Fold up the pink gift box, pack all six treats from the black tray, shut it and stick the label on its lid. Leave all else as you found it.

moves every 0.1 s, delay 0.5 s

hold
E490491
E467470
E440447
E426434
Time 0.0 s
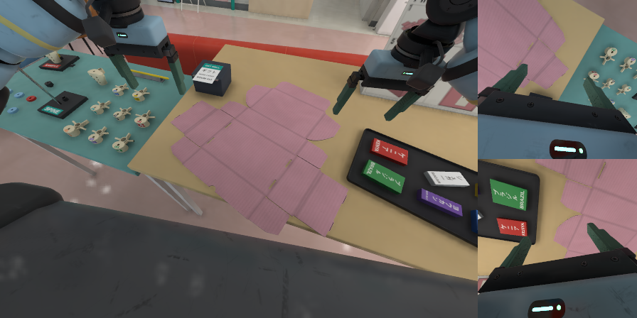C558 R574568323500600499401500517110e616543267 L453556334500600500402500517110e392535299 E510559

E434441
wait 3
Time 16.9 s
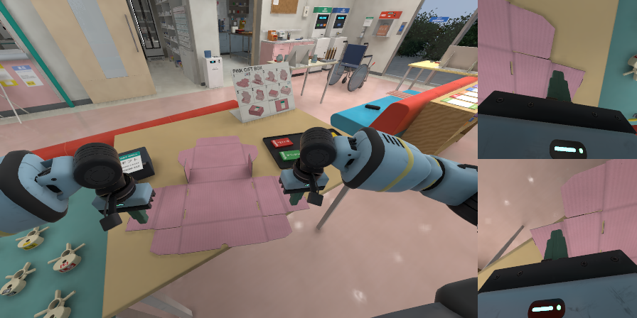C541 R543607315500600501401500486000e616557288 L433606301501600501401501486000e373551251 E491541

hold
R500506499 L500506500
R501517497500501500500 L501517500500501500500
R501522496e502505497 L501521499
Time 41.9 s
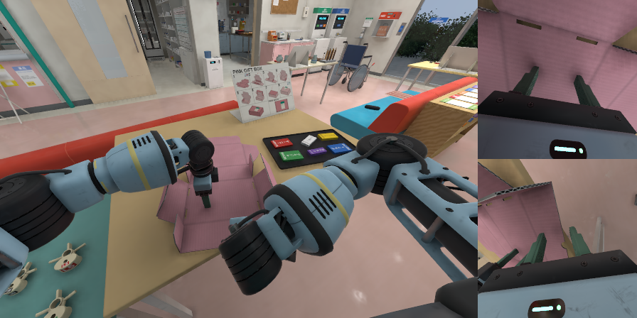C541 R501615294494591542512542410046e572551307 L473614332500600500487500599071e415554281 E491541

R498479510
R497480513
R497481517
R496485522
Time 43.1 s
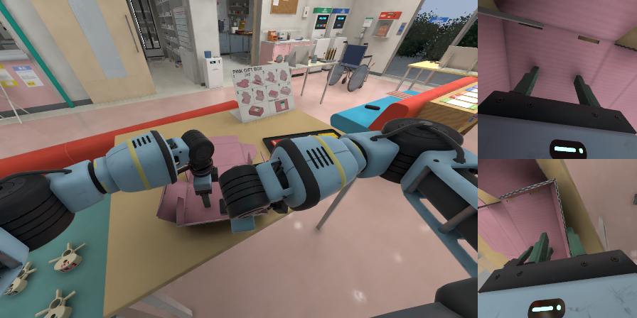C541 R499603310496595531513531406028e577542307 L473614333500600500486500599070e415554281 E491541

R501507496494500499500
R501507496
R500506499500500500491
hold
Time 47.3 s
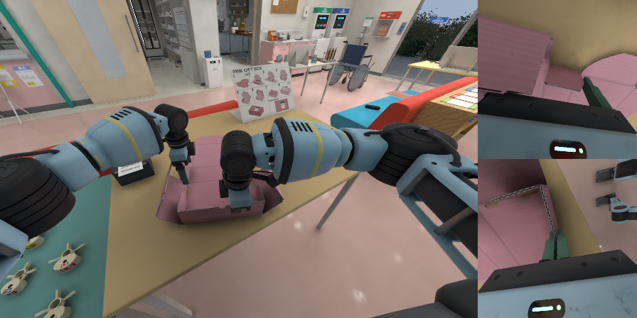C541 R499604312499600502514502401002e576545307 L453602351500600501485499599101e417546282 E491541

L504495480497500500472
L503499483497500500500
L503502484
L503505483497500499500e492501496
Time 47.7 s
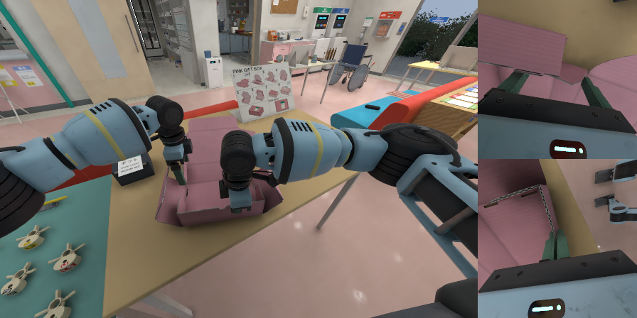C541 R499604311499600501516501401003e576545307 L454595342500600501485499599100e408544279 E491541

L503507481e492501496
L503509481
L502510484
L502510489
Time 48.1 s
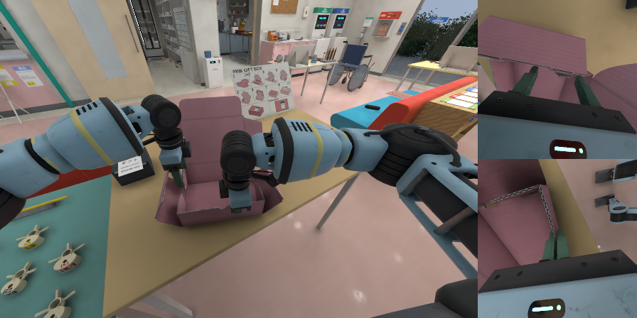C541 R499604311499600501516501401003e576545307 L455593335500600500484500599073e404543278 E491541

L501510494
hold
L500507500
hold
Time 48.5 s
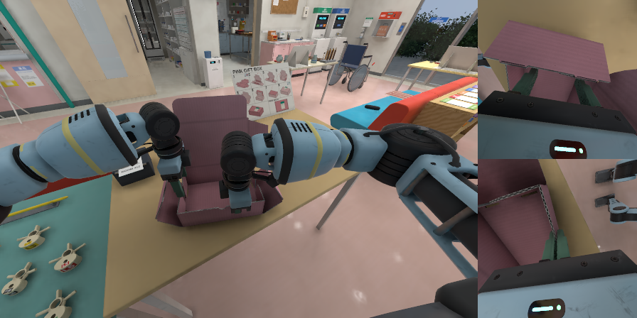C541 R499605312499600501516501401003e576545307 L457596327500600499484502599072e400545276 E491541

hold
R500510500498502499522
hold
R500505500499502500500
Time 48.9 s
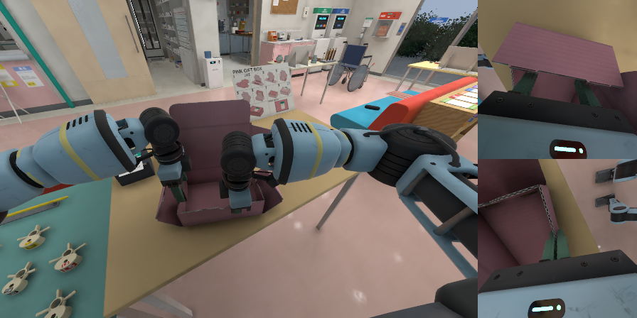C541 R499605312499600501516501401003e576545307 L457597326500600499484501599072e399545275 E491541

hold
R500488501
R500468501
R503457502499502501500e503476500
R507460503497505502500e511477498
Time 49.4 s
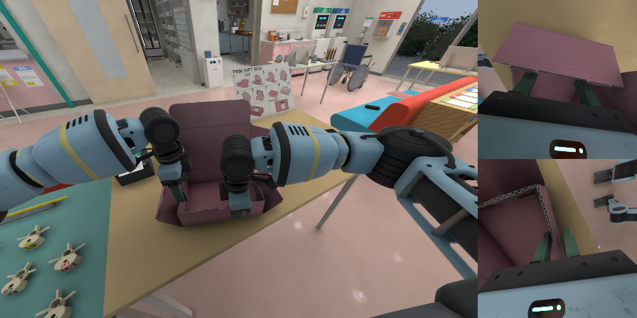C541 R499607311500600500514500401025e576547307 L457596326500600498484502599072e399545275 E491541

R510469505494509503500
R512478507493513505500
R514484507492514506500
R516484508491515506500
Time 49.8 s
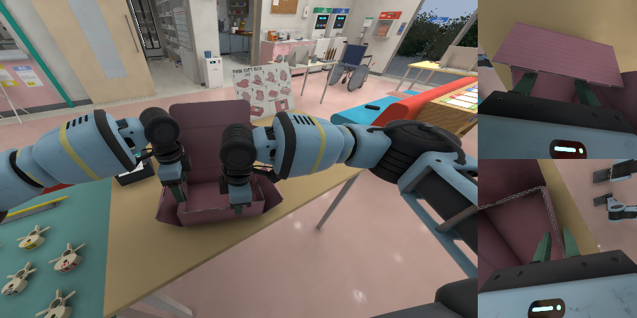C541 R500595312499600500513500401025e577540307 L457596326500600498484502599072e399545275 E491541

R516484509491515506500
R515485509492515506500
R515485509492515506500
R516486509491514506500
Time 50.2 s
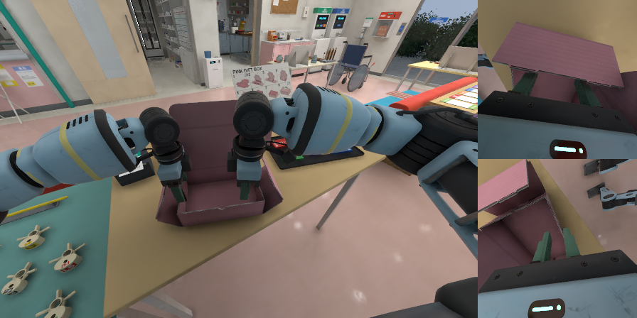C541 R505584314492599491496491401025e585537305 L457597326500600498484502599072e399545275 E491541

R516488510491514506540
R516491512492515506540
R516493513492515506540
R516497515491515506540
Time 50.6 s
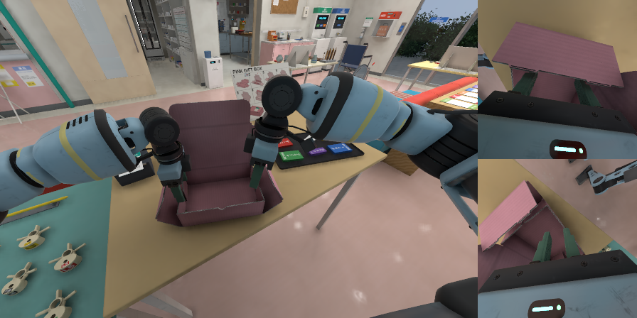C541 R511577317480596482475477406025e594538302 L457597326500600498484502599072e399545275 E491541

R517499516491514506540e515503492
R517501517492514506536
R517501517492515506500
R517501517492515506500
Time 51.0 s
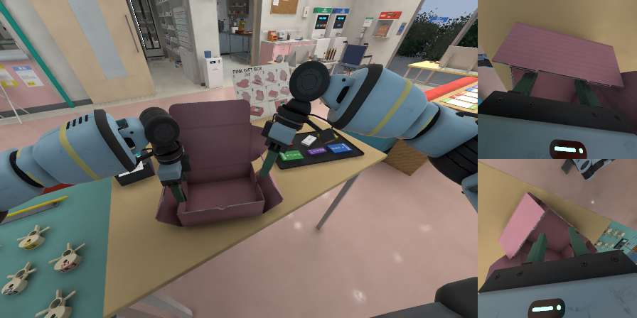C541 R518573322466591476458463417058e603540299 L457597326500600498484502599072e399545275 E491541

R517501517492515506500
R517501517492515506500
R516502517492515505500
R514505515492515506500
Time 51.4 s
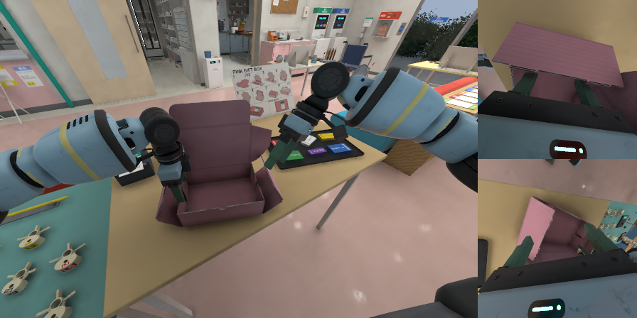C541 R526573329453584474445449434108e609542295 L457597326500600498484502599072e399545275 E491541

R510510512491514506500
R506515509492514506500
R502519506492515506500
R500522504492515506500e512509489
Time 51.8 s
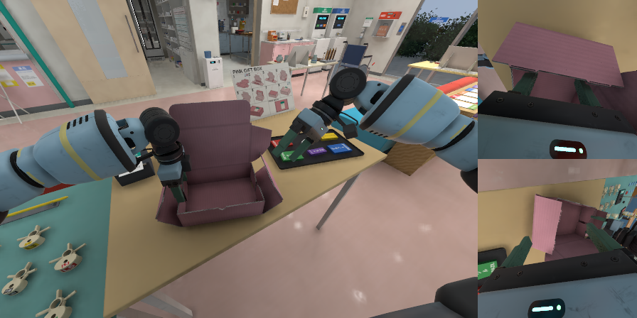C541 R533573336440577476437437454108e615545291 L457597326500600498484502599072e399545275 E491541

R494523501494511505500
R485523499497506502500
R478523497
R476522496
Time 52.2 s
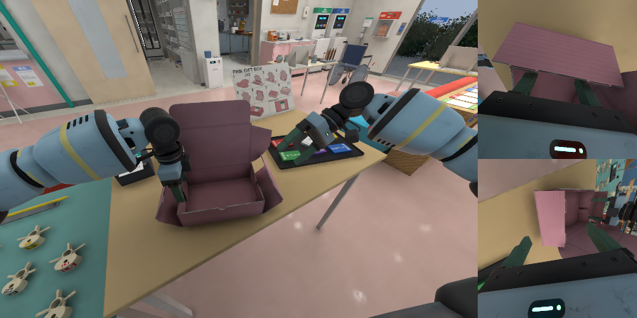C541 R536579340429568482436427477108e619550287 L457597326500600498484502599072e399545275 E491541

R476522497
R476522497
R477512497500500502492
R479494497499500504500
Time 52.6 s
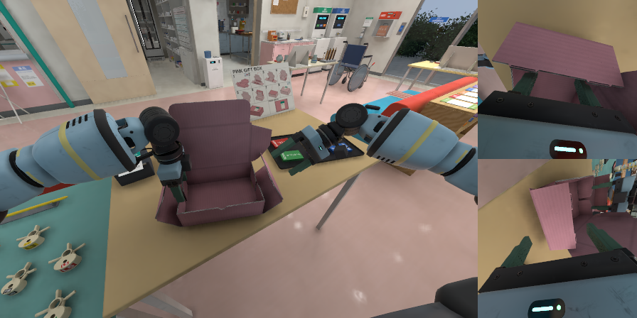C541 R531588339425564486437423489108e620553286 L457596326500600498484502599072e399545275 E491541

R479483497499500506500
R478484497499500507500e494499505
R481491497499500506500
R486496498
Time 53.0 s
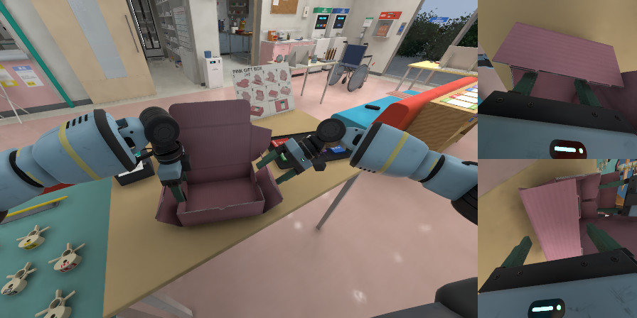C541 R520596337424563485438423488101e615558289 L457596326500600498484502599072e399545275 E491541

R492501499500500501480
R499506500
R504510501500500499469
R505510502500500497500
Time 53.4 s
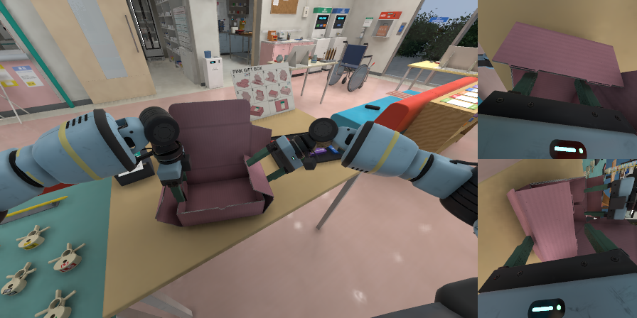C541 R512590335419556485445417490100e612557291 L457596326500600498484502599072e399545275 E491541

R503508502500500494500
R500506501501500490500
R497506500503500486500
R495506500503500483500
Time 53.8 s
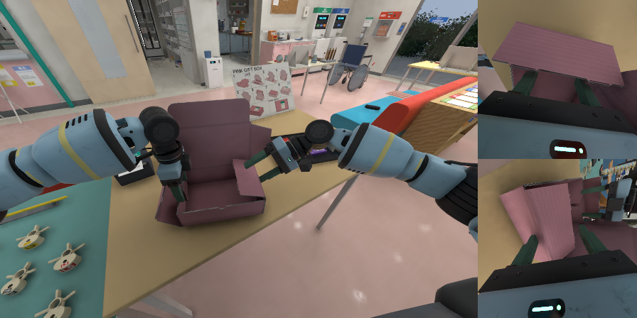C541 R511591335419556485445417490066e612559291 L457596326500600498484502599072e399545275 E491541

R495506500503500482500e484479513
R496506500503500482500e482478513
R497506500503500482500
R497507501503500481500
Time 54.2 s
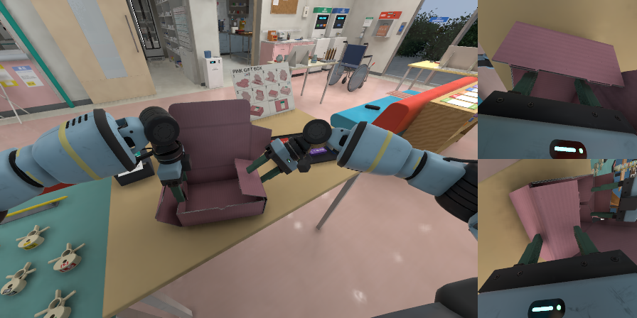C541 R511594335427567486434426488062e610555293 L457596326500600498485502599072e399545275 E491541

R497507501503500481500
R497507500503500482500
R498508500504500482500
R498509501504500482500
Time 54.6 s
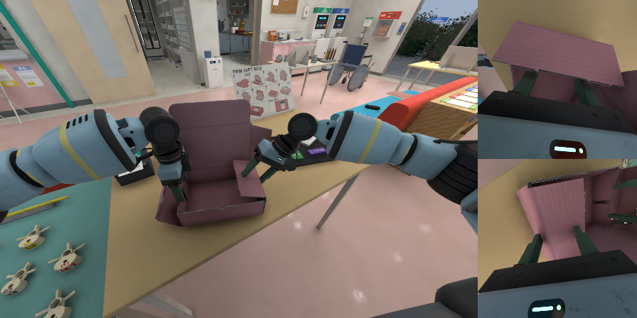C541 R510597335448585490417447484062e603547298 L457596326501600498485502599072e399545275 E491541

R499510501503500482495
R501511501503500481500e470487507
R503513501507501486492e481490504
R505515502513501495500
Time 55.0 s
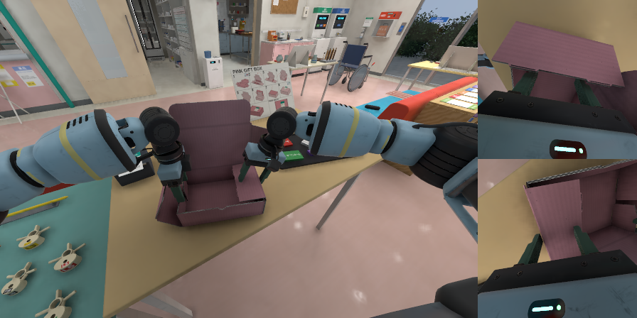C541 R509600335473596495405473482062e592541303 L457596326501600498485502599072e399545275 E491541

R506518502517500502490
R506516502518500504492 L499507500
R504514501517500503490
R503511501516500503492
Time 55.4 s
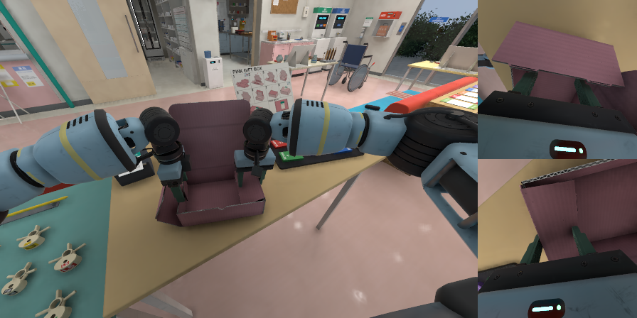C541 R510604335499600502402499482050e581536306 L457596326501600498485502599072e399545275 E491541

R504506501515500503495
R503503501514500502500e507501498
R504500502511500502490
R508499502506500501471
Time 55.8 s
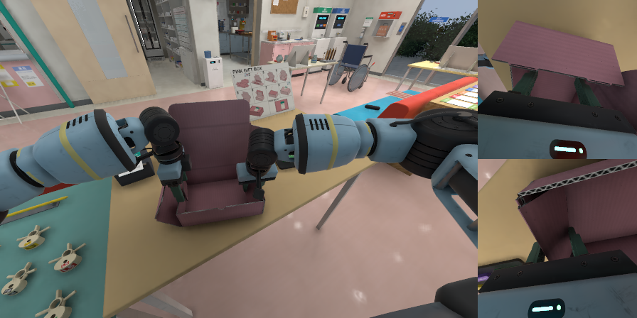C541 R512611335495596528402500482033e587538304 L457596326501600498485502599072e399545275 E491541

R507499502503499500500
R502499501
hold
hold
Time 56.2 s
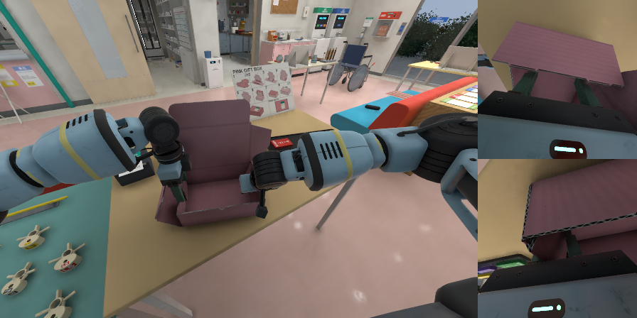C541 R513611336491588546402500482023e591539303 L457596326501600498485502599072e399545275 E491541

hold
hold
hold
hold
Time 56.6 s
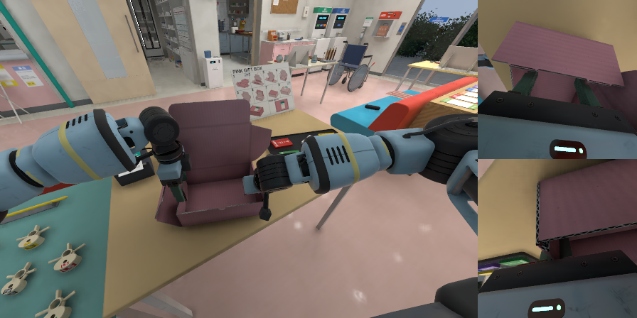C541 R515611336492588548402500482008e593539303 L457596326501600498485502599072e399545275 E491541

L499489500498498499500
L499473499497495497500
L500467500496490495500
L499475499495486493500
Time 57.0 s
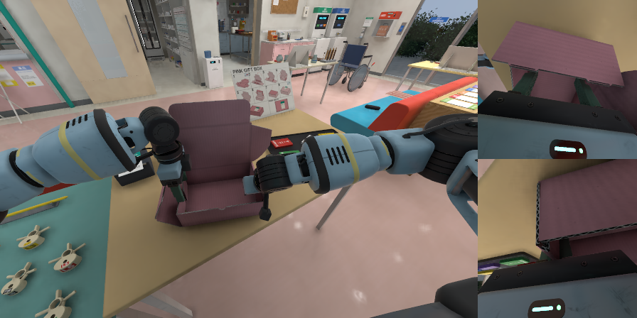C541 R515611336492588548402500482008e592539303 L457596326501600498485502599072e399545275 E491541

L499479499494484492500e495493497
L499481498494484492500e494494496
L499481498494484492500e493496496
L498483498494484491500e491498494
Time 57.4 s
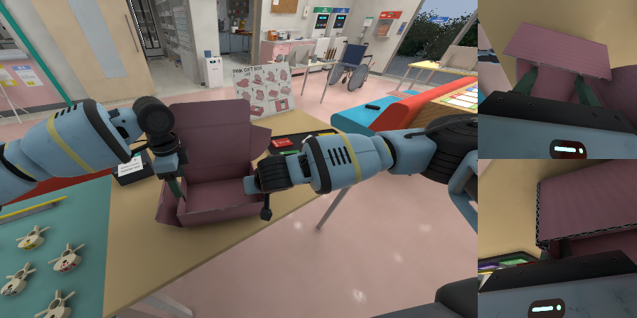C541 R515611336491587549402500481008e593539302 L457587325505600494477507597072e399542275 E491541

L495485498494484491500
L492487498494484492536
L490493497494484492500
L488493498494484492500
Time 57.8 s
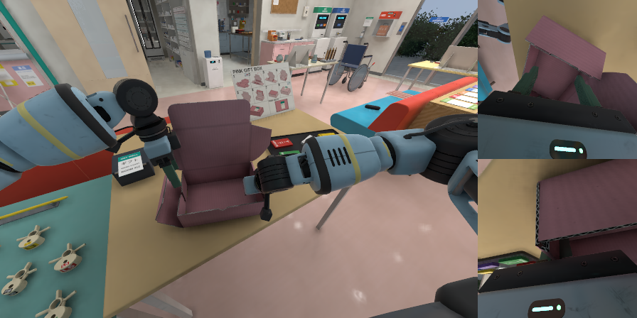C541 R515611336491587549402500481008e593539302 L456579324519598489456518588072e396540273 E491541

L486496497494484492500
L484498497494484492500
L483499496494484492500
L483499497494484491500
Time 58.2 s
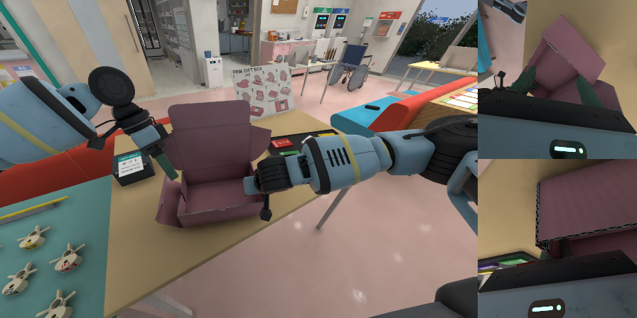C541 R515612336491587548402500481008e593539302 L453574323534593487440532573094e391541269 E491541

L482500497495484491500
L482500497495484492500
L484500497494484492500
L485502498494484492500e485504482
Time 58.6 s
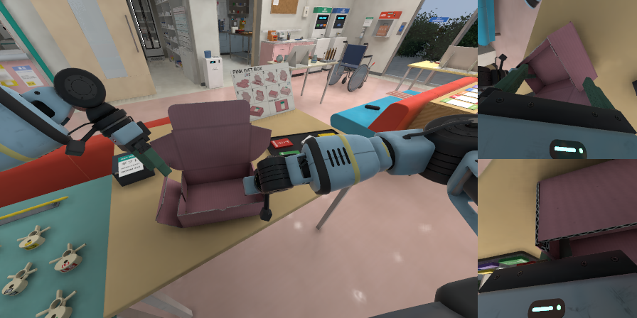C541 R515612336491587548402500481008e593539302 L447572322548587489429546553108e383544263 E491541

L488506499494484492500e486504482
L491508499494484492500
L495512500494484492500
L498516501495484492500
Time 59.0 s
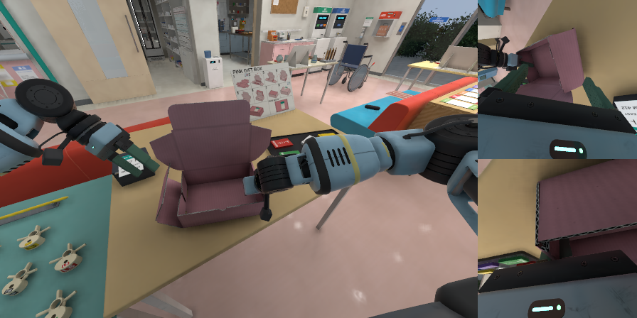C541 R515612336491587549402500481008e593539302 L439572321561579495425559531108e376548255 E491541

L500518502495484492500
L502518502495485492500
L510519503497491495500
L519521504499497498500
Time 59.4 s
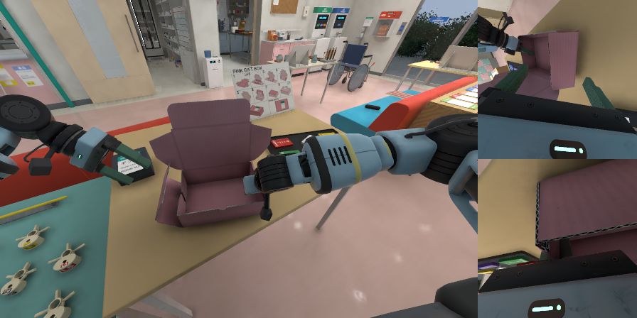C541 R515611336491587549402500481008e593539302 L435575320570572504428569507108e370550246 E491541

L524522505
L524521504
L523521504e508507510
L523518504500500500492
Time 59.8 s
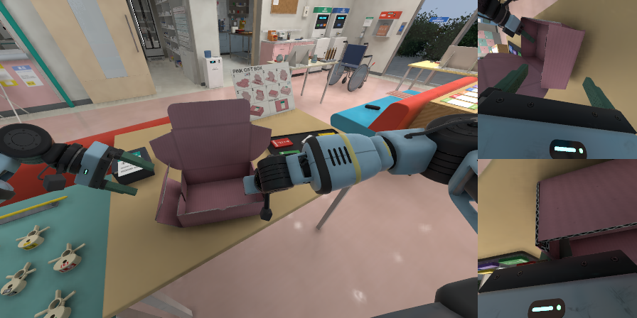C541 R515611336491587549402500481008e593539302 L437583322575565514436576488108e368555241 E491541

L522502504500500497500
L521486504501500495500
L521482504502500493500
L521486504502500493500
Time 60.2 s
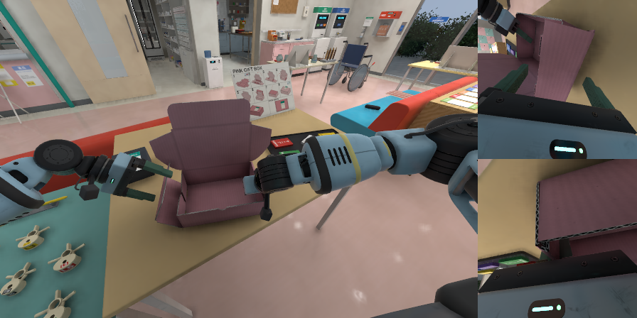C541 R515611336491587549402500481008e593539302 L449594324575564514437577488108e372559246 E491541

L517493503
L512497503500500499480
R500500500 L505502501
L499506499500500499466
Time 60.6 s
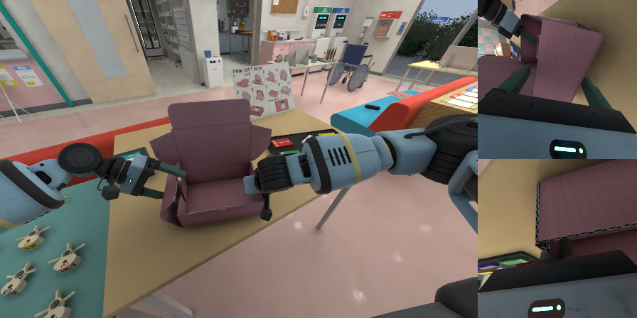C541 R515611336490587549402500481008e593539302 L457590325579559515442581489100e374561250 E491541

L498508498500500500500
L499508499499500503500
L501507500498500507500e502490507
L504505500498500511500
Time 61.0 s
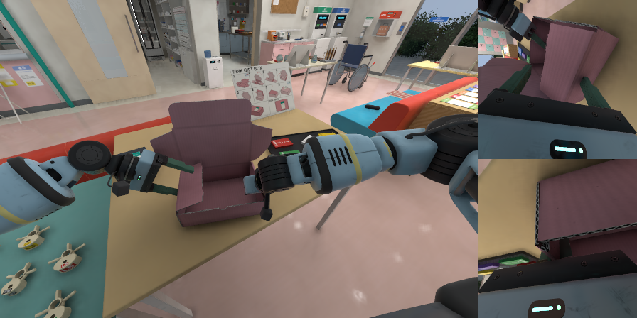C541 R515611336489587548402498481008e594539302 L461589326581557515444582489082e376562252 E491541

L505504500498501515500
L506505500497501517500
L506506500496500517500
L505506500496500517500
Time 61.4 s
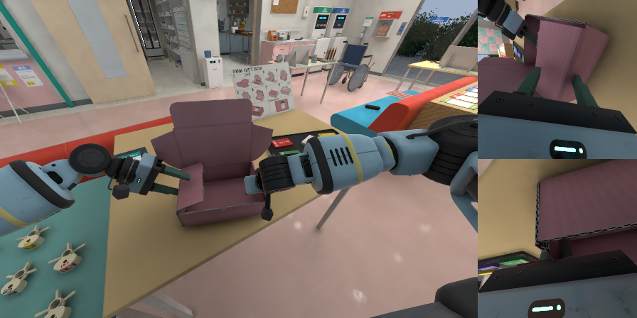C541 R515611336491587548402500481008e594539302 L460592326577562515439578488063e376560252 E491541

L505507500496500518500
L505508500497500518500
L504509500497500517500
L504510500496500517500e523485519
